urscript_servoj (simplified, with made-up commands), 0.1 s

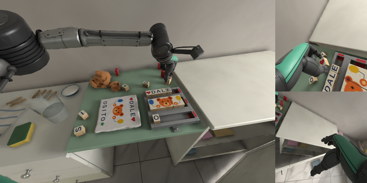R joints 75 129 -22 119 124 -77 10, 353 -408 312, 0 0 -100, 100 0 0, 96, tips 15 -12 123, 21 106 124, 4 106 125, -13 107 122, -28 104 102. L joints 125 26 -106 94 75 -58 56, 613 -4 84, 0 0 -100, -94 33 0, 13, tips 15 -27 124, 15 -66 126, 7 -44 65, -10 -41 58, -22 -41 53. Torso joints 129. Base. Head 15 28. Camera 212 23 376, 68 22 -70, 24 -97 -7
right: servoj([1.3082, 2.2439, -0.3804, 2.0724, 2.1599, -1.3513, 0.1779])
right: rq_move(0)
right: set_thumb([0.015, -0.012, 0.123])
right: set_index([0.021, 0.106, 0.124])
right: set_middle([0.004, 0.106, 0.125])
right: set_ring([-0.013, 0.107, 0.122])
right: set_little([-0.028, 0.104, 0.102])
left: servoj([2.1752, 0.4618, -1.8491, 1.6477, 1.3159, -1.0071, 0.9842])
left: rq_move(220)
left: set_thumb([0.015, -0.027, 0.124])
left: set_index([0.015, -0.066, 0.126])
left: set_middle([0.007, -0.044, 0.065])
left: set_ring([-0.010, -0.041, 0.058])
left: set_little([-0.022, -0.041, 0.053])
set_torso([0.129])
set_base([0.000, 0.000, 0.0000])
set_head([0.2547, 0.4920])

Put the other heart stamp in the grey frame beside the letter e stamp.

right: servoj([1.3088, 2.2436, -0.3868, 2.0764, 2.1572, -1.3469, 0.1785])
left: servoj([2.2181, 0.3024, -1.8874, 1.6217, 1.2579, -1.2347, 1.4692])
left: rq_move(254)
left: set_thumb([0.016, -0.041, 0.120])
left: set_index([0.017, -0.051, 0.121])
left: set_middle([0.007, -0.045, 0.063])
left: set_ring([-0.010, -0.042, 0.056])
left: set_little([-0.022, -0.042, 0.051])
set_torso([0.130])
set_base([0.000, 0.000, -0.0002])
